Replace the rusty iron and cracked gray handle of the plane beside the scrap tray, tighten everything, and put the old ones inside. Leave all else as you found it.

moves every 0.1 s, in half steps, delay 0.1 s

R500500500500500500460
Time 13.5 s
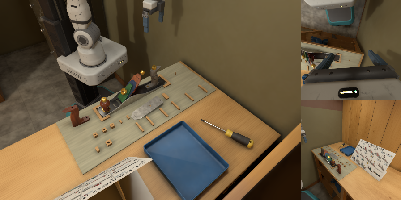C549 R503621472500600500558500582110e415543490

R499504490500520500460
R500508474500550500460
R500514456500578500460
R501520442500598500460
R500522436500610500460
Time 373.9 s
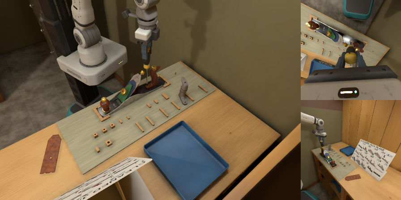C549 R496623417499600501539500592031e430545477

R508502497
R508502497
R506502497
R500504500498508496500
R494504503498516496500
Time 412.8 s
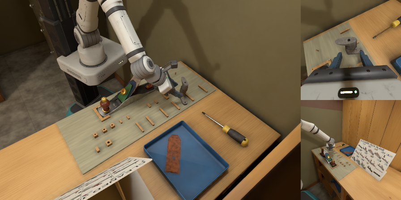C549 R532658402566571522524507403057e448559447

R500500500
R502502500
R513514505
R525526510500502500500
R529530511
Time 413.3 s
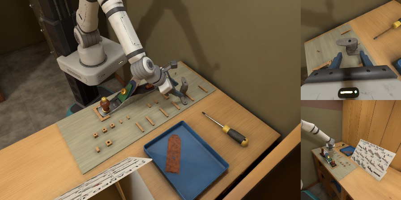C549 R533658403567571523525507404057e449560446

R525524510
R514514505
hold
hold
hold
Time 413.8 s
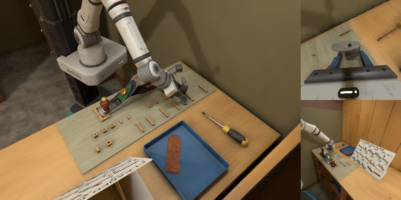C549 R538664405567571522524508403057e453562445

hold
R500500500500500500493
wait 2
R500498500500500500493
R500498502500500500493
R500498500500500500493
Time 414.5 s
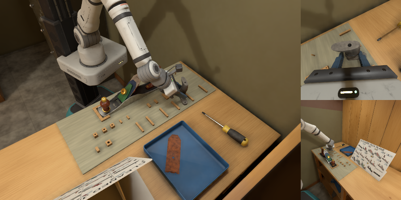C549 R538664405567571522524508403046e453562445

R498500500500500500493
R498500500500500500493
hold
R500500500500500500493
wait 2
R500498500
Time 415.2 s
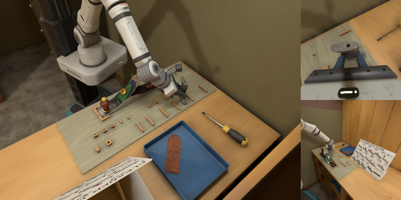C549 R538663405567571523524508403035e453562445

R502480496492498503500
R500458484483494508500
R501448452462488522500
R500454414441480534500
R501460385431474539500
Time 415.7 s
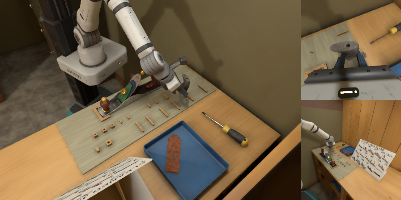C549 R538656398559580513530493405035e452560448

R501466377433472540500
R500472373440470542500
R500476373442468544500
R498482372446468545500
R498488372448466547500
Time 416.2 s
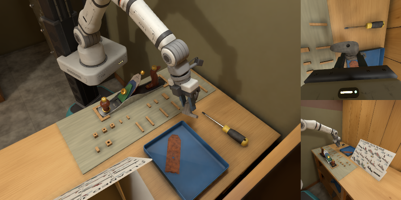C549 R538648367528593476562463431035e459565445

R498498372451466553500
R498506374453466557500
R499522378453466561500
R498538388458468562500
R499552420465474556500
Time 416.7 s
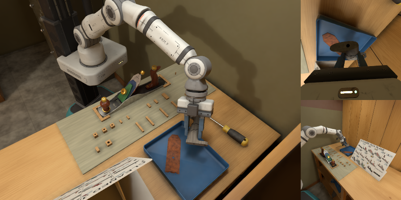C549 R538650335498582443592480467035e472583433

R498552456476482540500
R499534484486492521500
R498514496495498509500
hold
hold
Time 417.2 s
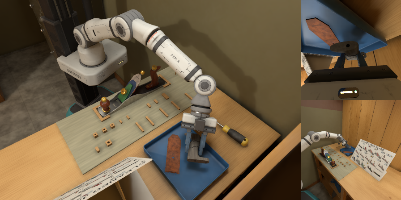C549 R538658327485571431598500479035e480597429

R498518500
R496534500
R496544500
R498540500
R498534500
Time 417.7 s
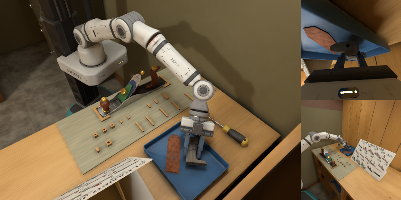C549 R537665327485571431598500479035e480598428

R498526500
R498514502
hold
hold
R500500500500500500515
hold
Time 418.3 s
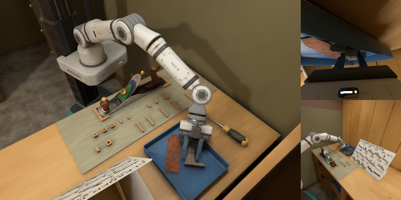C549 R537669327485571431598500479035e481600428

hold
hold
hold
hold
R501486508
R504464520
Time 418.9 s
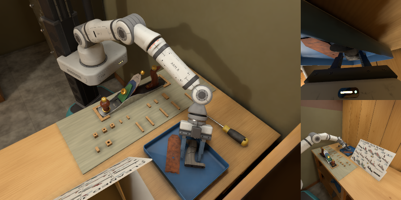C549 R537669327485571431598500479050e481600428

R507446531
R507440533
R506456526
R501476512
hold
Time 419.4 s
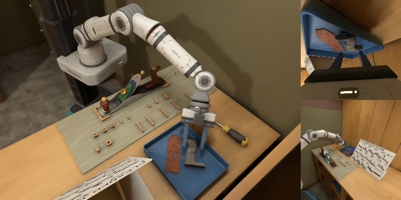C549 R538658333485570431598500479050e480592433

hold
hold
R491486513500500500540
R480472526500500500540
R466452541500500500540
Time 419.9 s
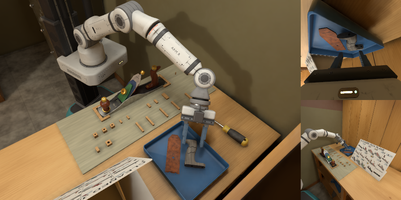C549 R537656335485571431598500479050e479591433

R457444550500500500540
R453438555502500500540
R453440555502500500540
R462452544500500500532
R473466533
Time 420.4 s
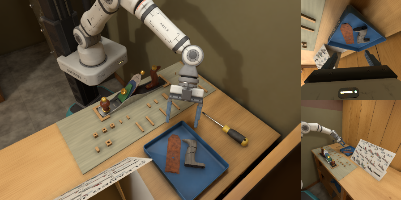C549 R526642348486571431598500479092e469572444

R486482517
hold
hold
hold
hold
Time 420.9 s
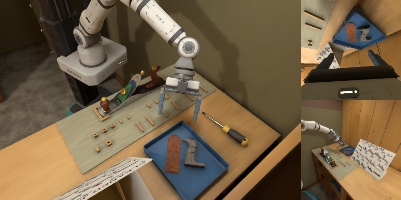C549 R524639351485570431598500479110e465567448

hold
hold
hold
hold
hold
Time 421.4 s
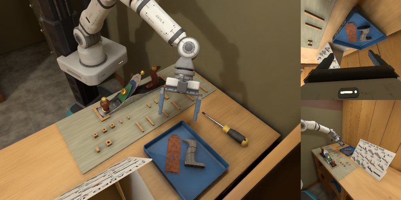C549 R524639351485571431598500479110e465567448

hold
hold
hold
hold
hold
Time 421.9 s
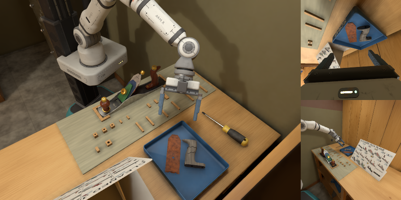C549 R524639351485571431598500479110e465567448

done
